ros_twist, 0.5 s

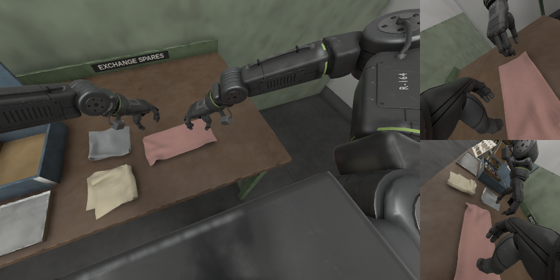R 442 -100 99, 0 0 -100, 48 88 0, 40, tips 13 13 104, 20 66 105, 5 66 105, -8 34 55, -18 33 50. L 518 61 99, 0 0 -100, -46 89 0, 41, tips 13 -12 104, 20 -66 105, 5 -66 105, -8 -34 55, -18 -33 50. Base. Head -20 58. Camera 119 -24 544, 50 -18 -85, -34 -94 0

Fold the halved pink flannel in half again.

right_twist: {linear: {x: -0.008, y: 0.056, z: -0.035}, angular: {x: 0.00, y: 0.00, z: 0.49}}
right_gripper: {position: 0.040}
right_thumb: {thumb_x: 0.000, thumb_y: 0.000, thumb_z: 0.000}
right_index: {index_x: 0.000, index_y: 0.000, index_z: 0.000}
right_middle: {middle_x: 0.000, middle_y: 0.000, middle_z: 0.000}
right_ring: {ring_x: 0.000, ring_y: 0.000, ring_z: 0.000}
right_little: {little_x: 0.000, little_y: 0.000, little_z: 0.000}
left_twist: {linear: {x: -0.004, y: -0.070, z: -0.038}, angular: {x: -0.01, y: 0.00, z: -0.41}}
left_gripper: {position: 0.041}
left_thumb: {thumb_x: 0.000, thumb_y: 0.000, thumb_z: 0.000}
left_index: {index_x: 0.000, index_y: 0.000, index_z: 0.000}
left_middle: {middle_x: 0.000, middle_y: 0.000, middle_z: 0.000}
left_ring: {ring_x: 0.000, ring_y: 0.000, ring_z: 0.000}
left_little: {little_x: 0.000, little_y: 0.000, little_z: 0.000}
cmd_vel: {linear: {x: 0.000, y: 0.000}, angular: {z: 0.000}}
head: {pan: 0.00, tilt: 0.00}
